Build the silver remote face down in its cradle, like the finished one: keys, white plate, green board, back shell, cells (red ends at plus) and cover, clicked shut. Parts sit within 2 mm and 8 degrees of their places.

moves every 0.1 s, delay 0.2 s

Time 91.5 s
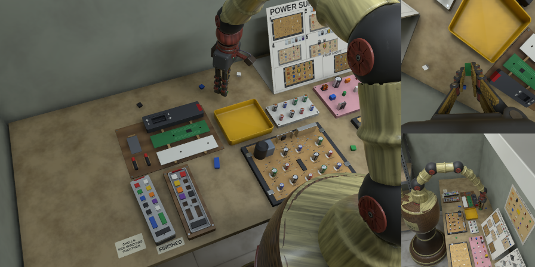C553 R522721461499600501450500414016e546576394

R486489438499511500500
R485498435498512500500
R485499436499512500500
R485499435499512501500
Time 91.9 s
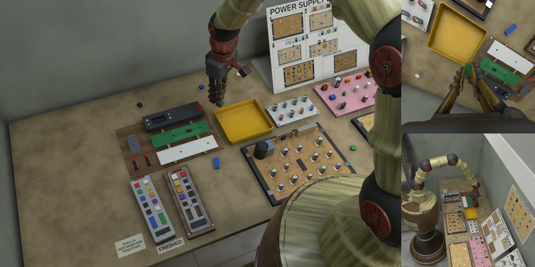C553 R517713437500600501438501421016e544561381

R485499434499512501500
R485499435499512501500
R485499435499512500500
R485499435498512500500
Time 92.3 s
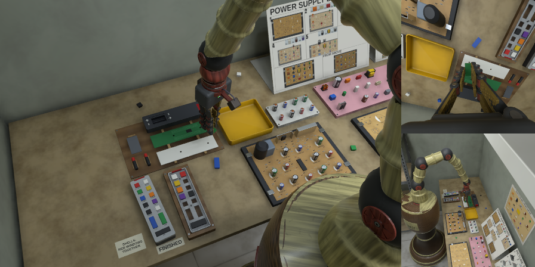C553 R510713411500600501425501434016e539553368

R485499435499512501500
R485499434499512501500
R485499435499512501500
R486503438498511501500
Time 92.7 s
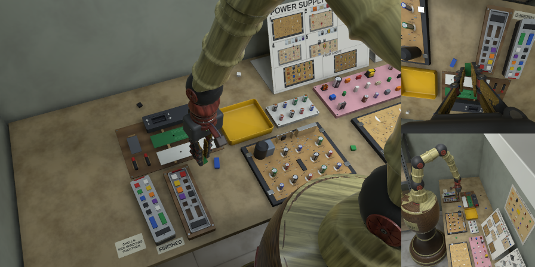C553 R503713383501600501415501448016e533548354

R487509444498509501500
R490519457498506501500
R493527470499503501500
R496529483499502501500
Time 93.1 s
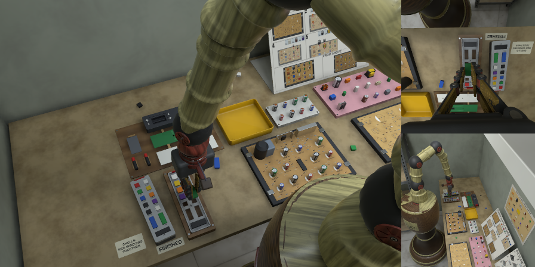C553 R498716359501600501408501461016e526547341

R499525492
R500518498
R501511499
R500504500
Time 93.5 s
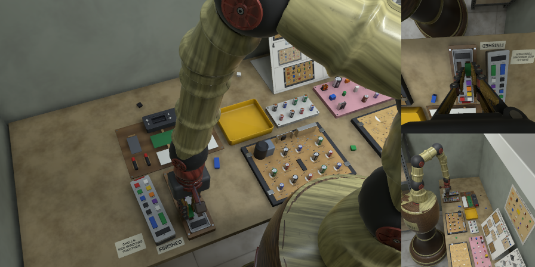C553 R496727353500600500407500463016e518555340

R500500500
hold
hold
hold
hold
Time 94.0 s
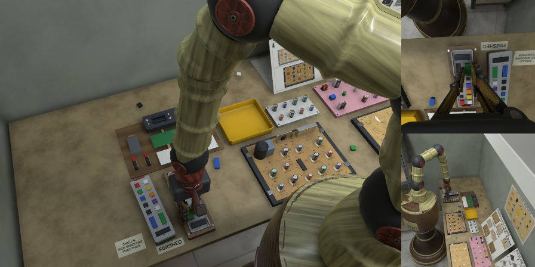C553 R496730353500600500407500463016e516558341

hold
R501499500
R501500501
R501501501
R501501500
R501501500
hold
R501500500
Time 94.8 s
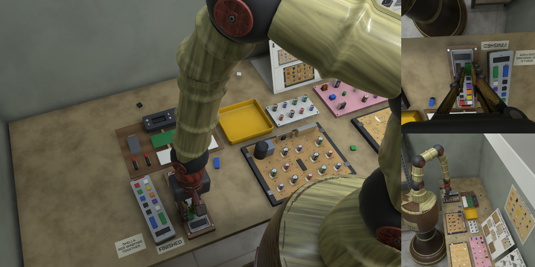C553 R496730353500600500407500463016e516559342

hold
hold
hold
hold
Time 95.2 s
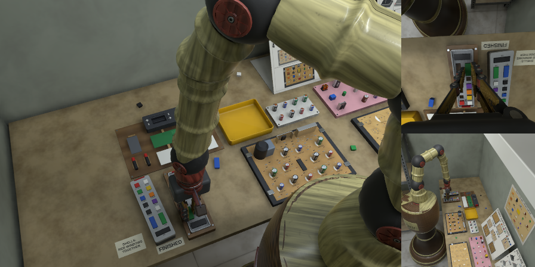C553 R496731353500600500407500463016e516559342

R501498499
R501498499500500500510
R501498500500500500507
hold
hold
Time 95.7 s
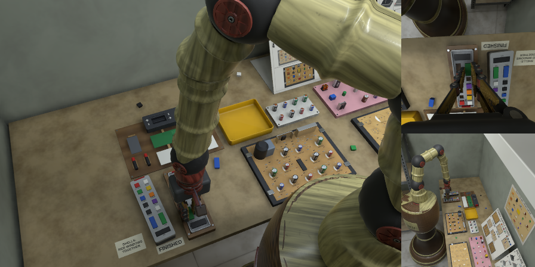C553 R496731353500600500407500463016e516559342

R501498499500500500512
R501492499
R501485501
R504477507500501500500
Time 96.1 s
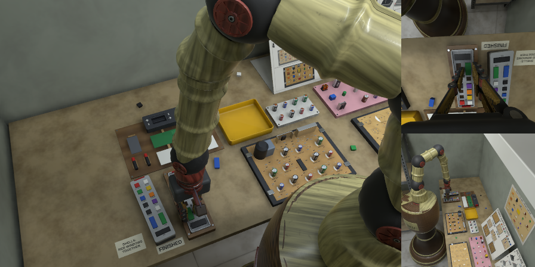C553 R496730353500600500407500463023e516559342

R508473515500504500500
R515477530500508500500
R522485544500511500500
R526494552500513499500
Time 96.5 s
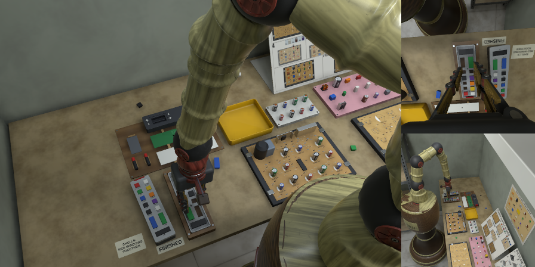C553 R498721357499600500406500467034e522552341

R527498553500514499500
R525500551500514499500
R523500546501512499500
R519507537501510499500
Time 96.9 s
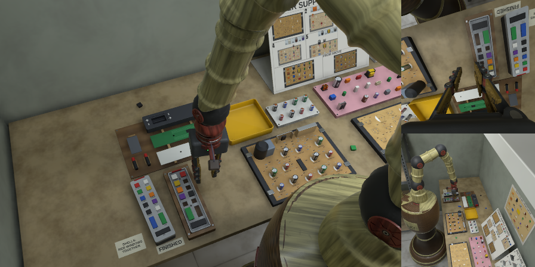C553 R508719379499600499401499485034e531550352

R515513528501507499500
R509518517501504499500
R505518509
R502514502
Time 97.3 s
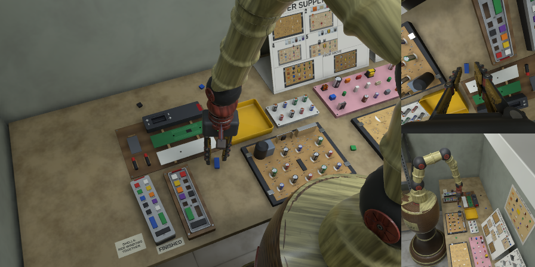C553 R515723394500600499400500498034e536554363

R501509499
hold
hold
hold
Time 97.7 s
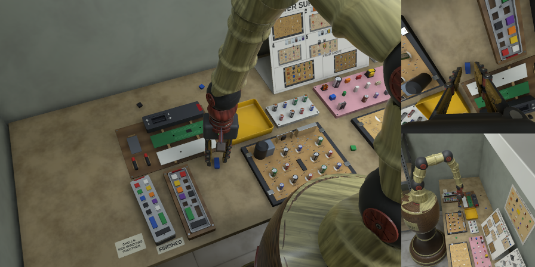C553 R516729395500600499400500499034e535560367

R501499499
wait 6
R501503499501500500496
R501507499501499500500
R501509498500498500500
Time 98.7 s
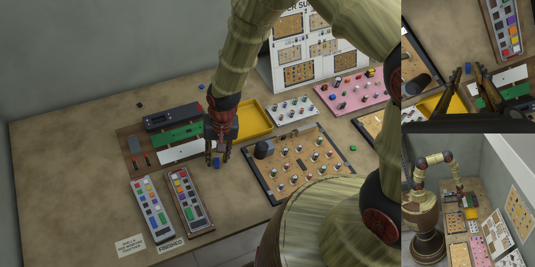C553 R516729395500600500400500499034e535560367

R501508499
R501506499
R501503499
hold
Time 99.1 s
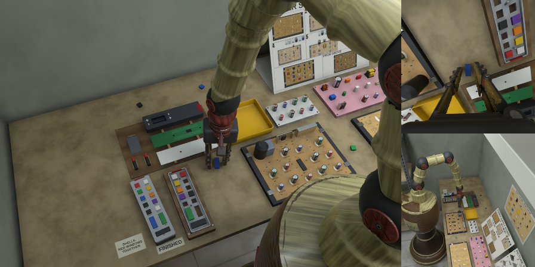C553 R516733395501600500400501497030e534563369

R501499499
R501499499500500501482
hold
R501498499500500500500
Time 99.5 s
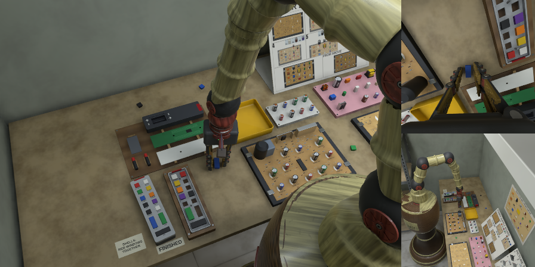C553 R516734395500600500400500497030e533564370

hold
hold
hold
hold
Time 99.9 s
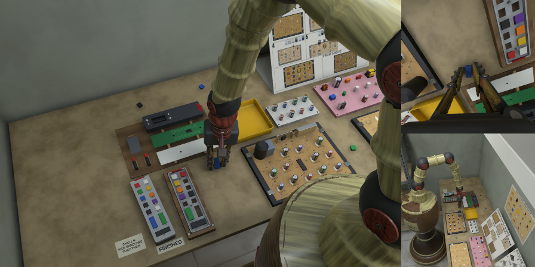C553 R516734395500600500400500497023e534564370

hold
hold
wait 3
R500492499
R500485499
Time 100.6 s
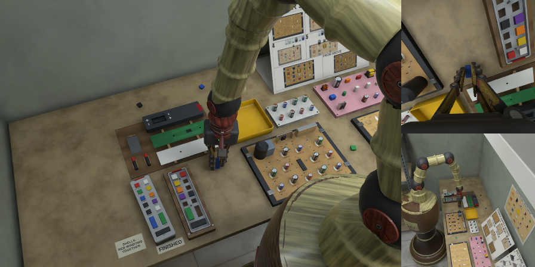C553 R516734395500600500400500497016e534564370

R499475495500499500500
R497470487500497500500
R492470473500493500500
R487476458500489500500
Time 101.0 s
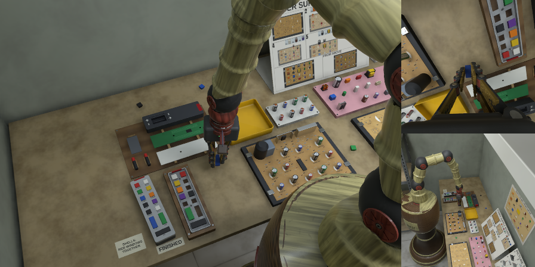C553 R516727394500600500400500496016e535560367

R484486448500487500500
R483494444499486500500e485494468
R483500447499487500500e484499471
R485502452499489500500e483501475
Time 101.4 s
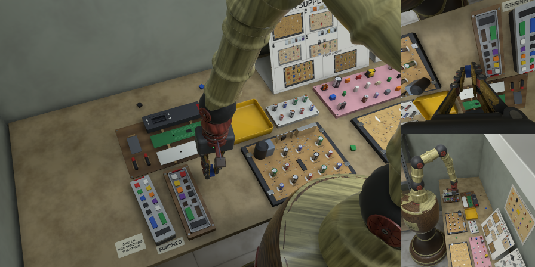C553 R510719376500600501402501480016e533550354

R488508460498491501500
R491515469498493501500
R495520482
R498519491500498501500
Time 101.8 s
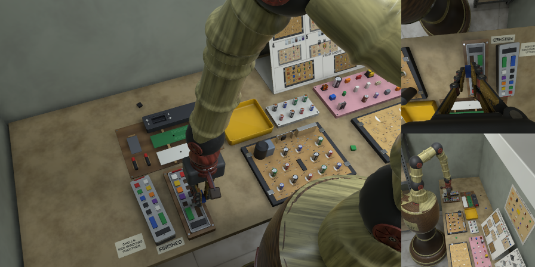C553 R504721357500600501406501465016e526550343

R501514496
R500508499
R501503500
hold
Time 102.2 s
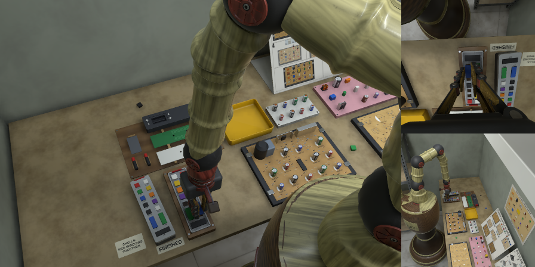C553 R503729354500600500407500463016e520556343

R501499500500500500500
hold
hold
hold
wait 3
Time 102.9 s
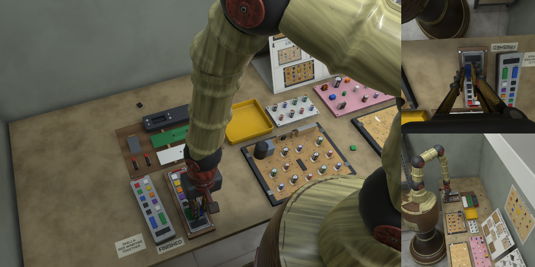C553 R503729354500600500407500463016e520557343

R500499499
R500500499
R501501500
R501501500
R501501500
hold
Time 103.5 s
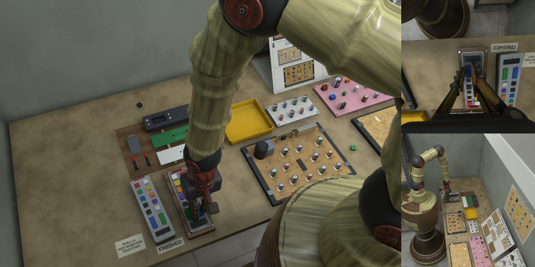C553 R503730354500600500407500463016e519558343

R501500499
hold
hold
hold
hold
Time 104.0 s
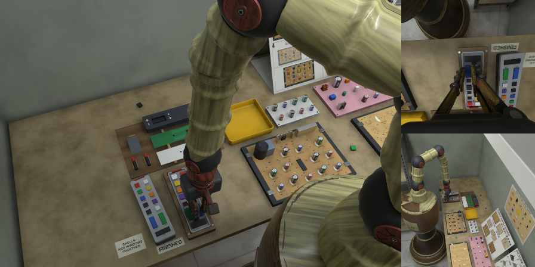C553 R503731354500600500407500463016e519558344

R501499500
R501498500500500500510
R501498500500500500507
hold
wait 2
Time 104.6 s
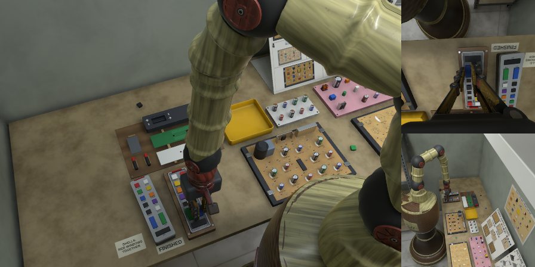C553 R503731354500600500407500463016e519558344

hold
R500498499500500500510
R500492500
R501484501
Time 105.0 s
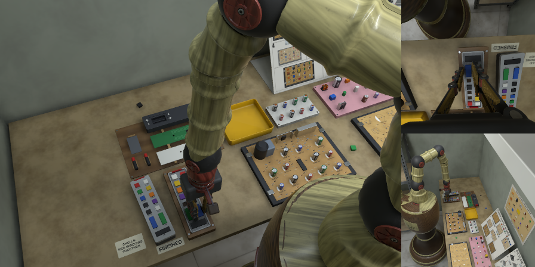C553 R503731354500600500407500463023e519558344

R501472505
R501465511
R500464527500498500500
R502470544500497500500
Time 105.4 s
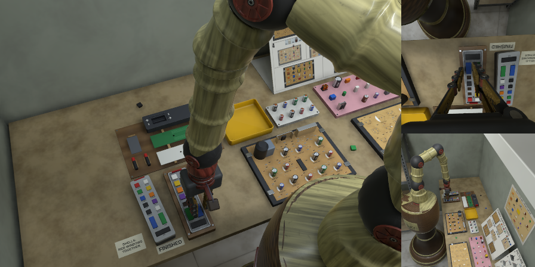C553 R503725355500600500407500463027e523553342

R501481557500496500500
R501491563500495499500
R502497565500494499500
R502499565501494499500
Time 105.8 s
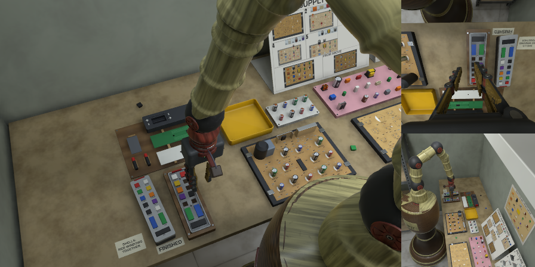C553 R503713371499600500409499459034e532546346

R503499564501494500500
R503498563501494500500
R502498563502494500500
R501498564502494499500
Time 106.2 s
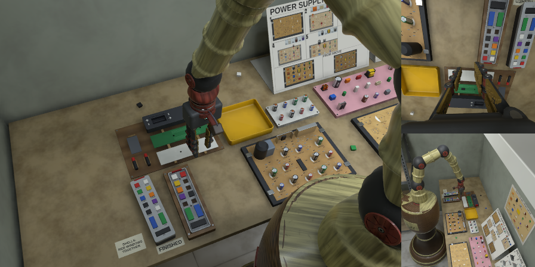C553 R503712398500600499413499451034e534550360

R502498563501494499500
R502498563501494500500
R502498563502494500500
R502498563502494500500
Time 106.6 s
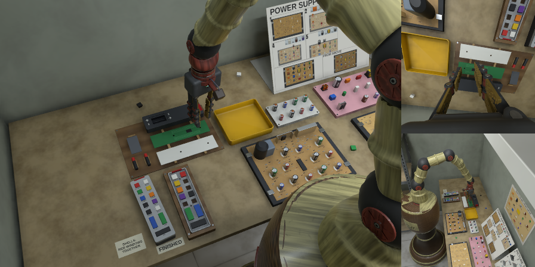C553 R504712425500600499417499444034e536558373

R501498562501494500500
R501499561501495500500
R502504558502496500500
R502511551502496500500
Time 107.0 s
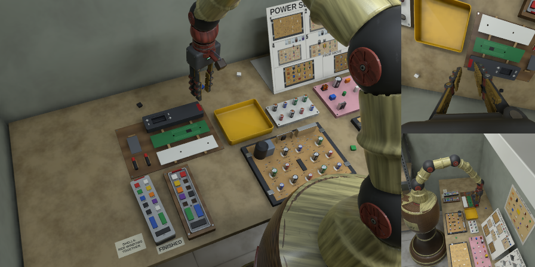C553 R504712452500600499422499437034e537568386

R501520537
R500526525501498501500
R501526512
R501522505502500500500
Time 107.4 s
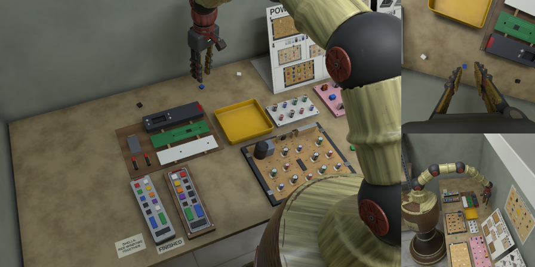C553 R505717474500600499426500433034e538584398

R500515500
R500509499
R501503499
hold
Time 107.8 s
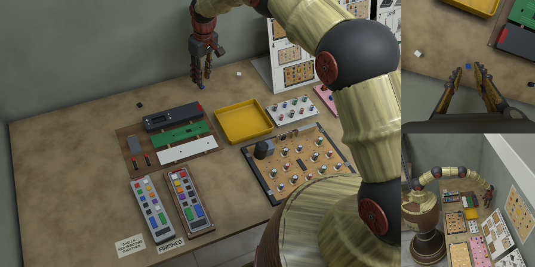C553 R505728478501600499426500432034e537593401

hold
R500498499
hold
hold
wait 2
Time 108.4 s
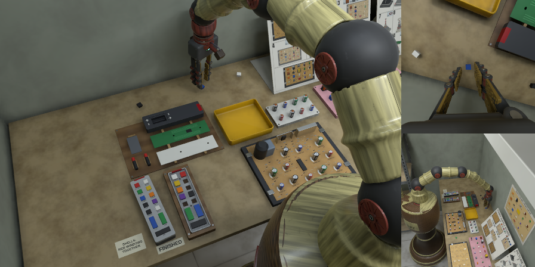C553 R505729478500600500426500432034e537594401

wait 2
R501502499500499500496
R501506498
R501509498500499500500
R500508499
R500506499
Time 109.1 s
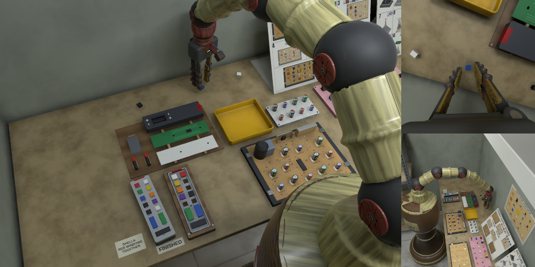C553 R505731478500600500427500432033e537596402

R501503499
R501500499
hold
R501498498500500501482
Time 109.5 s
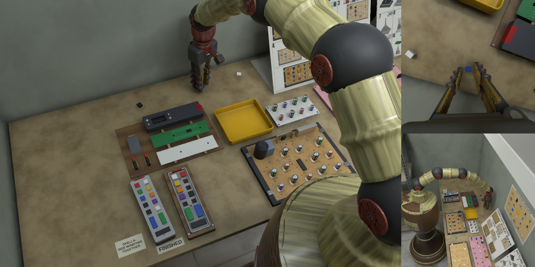C553 R505734478500600500427500431030e536598402

hold
hold
hold
hold
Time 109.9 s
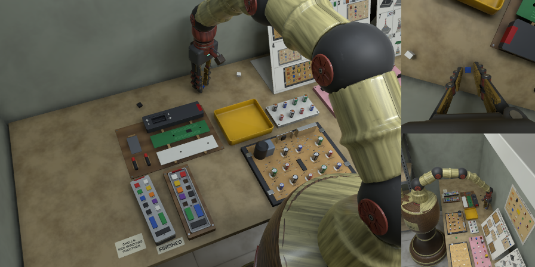C553 R505734478500600500427500431030e537598402

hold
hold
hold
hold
